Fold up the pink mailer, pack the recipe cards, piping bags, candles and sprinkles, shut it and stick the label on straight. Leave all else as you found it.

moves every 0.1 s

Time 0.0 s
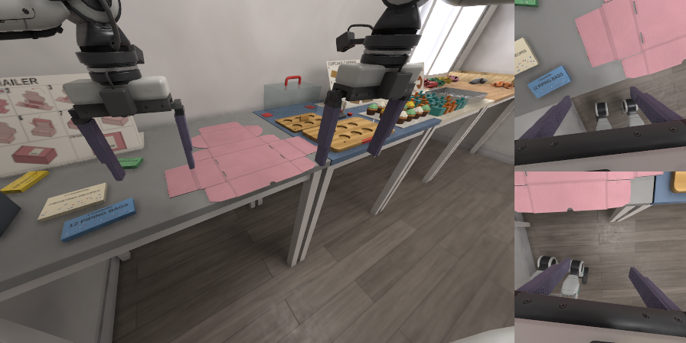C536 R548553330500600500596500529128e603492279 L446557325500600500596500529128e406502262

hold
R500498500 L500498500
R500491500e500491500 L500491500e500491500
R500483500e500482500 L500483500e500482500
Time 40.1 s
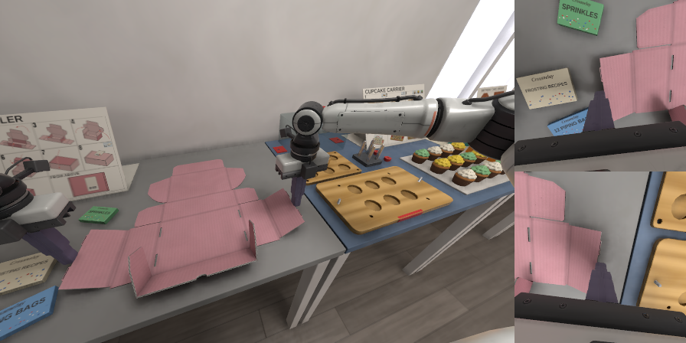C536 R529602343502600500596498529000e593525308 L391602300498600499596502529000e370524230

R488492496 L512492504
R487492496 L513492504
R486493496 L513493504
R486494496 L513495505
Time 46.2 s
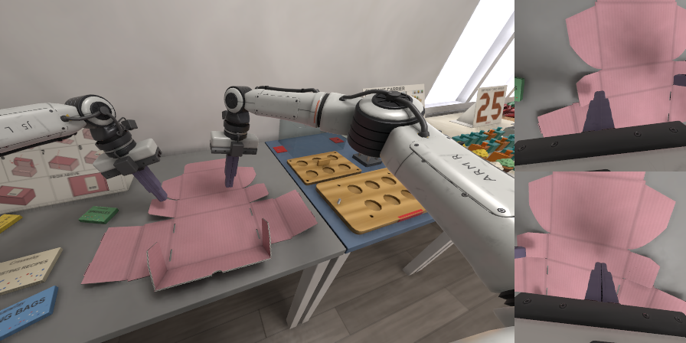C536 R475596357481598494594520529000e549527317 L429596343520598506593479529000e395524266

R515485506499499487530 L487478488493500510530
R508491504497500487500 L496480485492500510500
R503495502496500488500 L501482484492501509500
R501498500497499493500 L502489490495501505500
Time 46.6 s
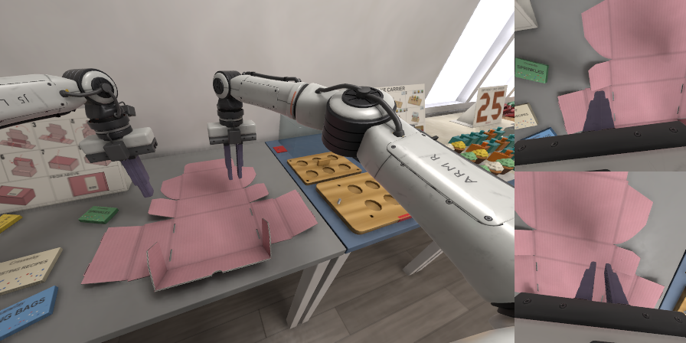C536 R481589359501599490596502529029e533527313 L424585336503600495596498530000e401518267

hold
hold
hold
hold
hold
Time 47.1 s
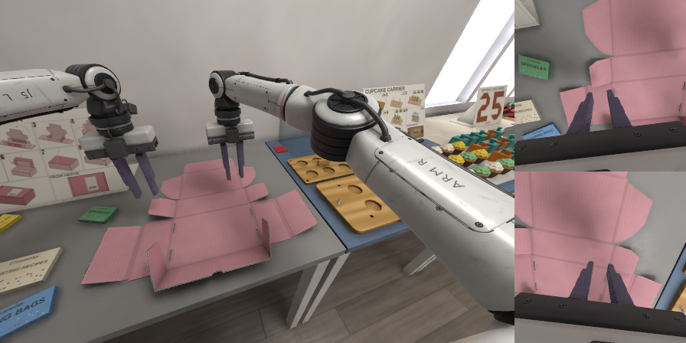C536 R481589359503599489595500530030e530527312 L424584335502600494596500530030e401517267

R492512497500501507470 L492509502503500494470e487504493
R485523494500502514500 L483517504506501487500
R483527492499503517500 L480520505507501485500
R482527491499503518500 L481519505508500485500
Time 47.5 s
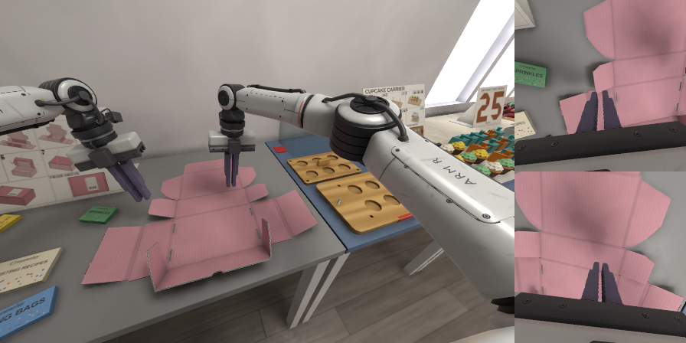C536 R476597357487599489595516527000e543530316 L419590336517599500595483528000e393522263

R483526492499502518500e536517506 L484518504508501485500
R484524493499502517500 L486520504507501486500
R490520495500502511500 L491530504505500491500
R497515498 L497537503
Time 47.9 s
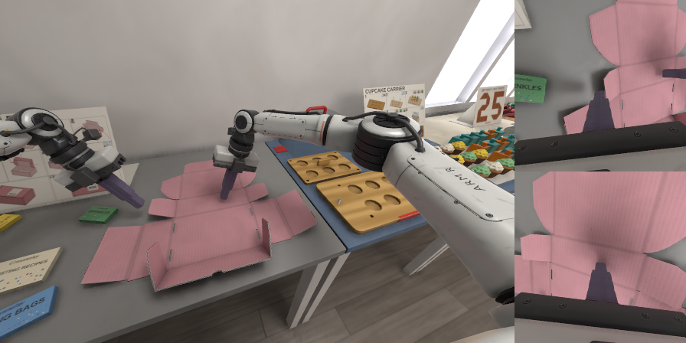C536 R470608354465593490590537524000e555538318 L413600338536593509590463525000e384532257

R500512500 L504525503
R501510501 L507508503
R500507500 L509499503
L509497503
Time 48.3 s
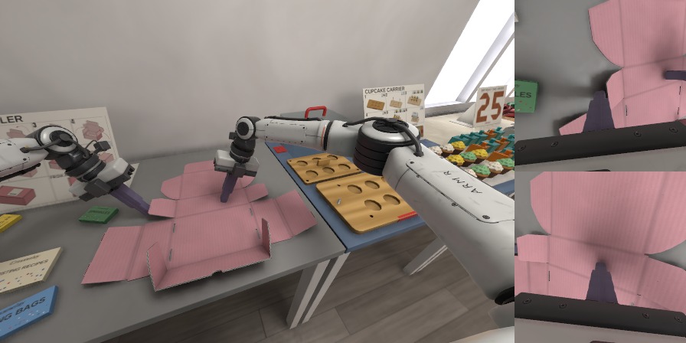C536 R469610355463593490589538524000e555540319 L415606340536593510589463525000e385536259

L511491504
L514486505e506489505
L519484506
L523484507
